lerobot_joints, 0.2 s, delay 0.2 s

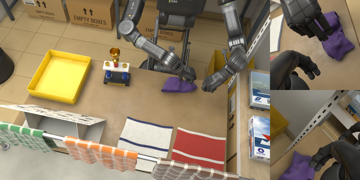R joints 71 12 -72 71 95 -67 -49, 487 74 72, -1 5 -100, -15 99 5, 22, tips 15 28 124, 24 65 126, 6 65 125, -10 40 66, -21 39 60. L joints 50 23 -21 82 56 -103 -45, 527 210 86, -7 20 -98, -32 92 21, 32, tips 15 -23 124, 23 -70 126, 6 -70 125, -10 -41 66, -21 -39 60. Torso joints 296. Base. Camera 1293 -111 1173, -53 -7 -84, -14 99 1
{"right_j1.pos": 70.9, "right_j2.pos": 11.9, "right_j3.pos": -71.7, "right_j4.pos": 70.9, "right_j5.pos": 94.6, "right_j6.pos": -67.1, "right_j7.pos": -48.6, "right_grip.pos": 23, "right_thumb_x.pos": 15.0, "right_thumb_y.pos": 28.1, "right_thumb_z.pos": 124.4, "right_index_x.pos": 23.7, "right_index_y.pos": 65.2, "right_index_z.pos": 125.6, "right_middle_x.pos": 6.2, "right_middle_y.pos": 65.3, "right_middle_z.pos": 125.5, "right_ring_x.pos": -9.6, "right_ring_y.pos": 40.1, "right_ring_z.pos": 65.8, "right_little_x.pos": -21.4, "right_little_y.pos": 38.8, "right_little_z.pos": 59.5, "left_j1.pos": 49.7, "left_j2.pos": 23.2, "left_j3.pos": -21.1, "left_j4.pos": 81.9, "left_j5.pos": 56.2, "left_j6.pos": -103.2, "left_j7.pos": -45.1, "left_grip.pos": 33, "left_thumb_x.pos": 15.0, "left_thumb_y.pos": -23.2, "left_thumb_z.pos": 124.0, "left_index_x.pos": 23.3, "left_index_y.pos": -70.2, "left_index_z.pos": 125.6, "left_middle_x.pos": 6.3, "left_middle_y.pos": -69.7, "left_middle_z.pos": 124.9, "left_ring_x.pos": -10.2, "left_ring_y.pos": -40.5, "left_ring_z.pos": 66.1, "left_little_x.pos": -21.1, "left_little_y.pos": -39.0, "left_little_z.pos": 59.6, "t1.pos": 295.6, "forward.pos": 0.0, "left.pos": 0.0, "turn_left.pos": 0.0}

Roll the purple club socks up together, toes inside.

{"right_j1.pos": 71.4, "right_j2.pos": 13.1, "right_j3.pos": -71.3, "right_j4.pos": 71.8, "right_j5.pos": 95.0, "right_j6.pos": -68.0, "right_j7.pos": -48.4, "right_grip.pos": 30, "right_thumb_x.pos": 15.0, "right_thumb_y.pos": 23.1, "right_thumb_z.pos": 124.4, "right_index_x.pos": 23.7, "right_index_y.pos": 70.7, "right_index_z.pos": 125.6, "right_middle_x.pos": 6.2, "right_middle_y.pos": 70.8, "right_middle_z.pos": 125.5, "right_ring_x.pos": -9.7, "right_ring_y.pos": 40.0, "right_ring_z.pos": 65.3, "right_little_x.pos": -21.2, "right_little_y.pos": 38.8, "right_little_z.pos": 59.6, "left_j1.pos": 49.7, "left_j2.pos": 23.2, "left_j3.pos": -21.2, "left_j4.pos": 81.9, "left_j5.pos": 56.2, "left_j6.pos": -103.2, "left_j7.pos": -45.1, "left_grip.pos": 33, "left_thumb_x.pos": 14.9, "left_thumb_y.pos": -22.6, "left_thumb_z.pos": 123.9, "left_index_x.pos": 23.3, "left_index_y.pos": -70.2, "left_index_z.pos": 125.6, "left_middle_x.pos": 6.4, "left_middle_y.pos": -70.5, "left_middle_z.pos": 124.5, "left_ring_x.pos": -10.3, "left_ring_y.pos": -40.5, "left_ring_z.pos": 65.4, "left_little_x.pos": -20.8, "left_little_y.pos": -38.9, "left_little_z.pos": 59.7, "t1.pos": 295.6, "forward.pos": 0.0, "left.pos": 0.0, "turn_left.pos": 0.0}
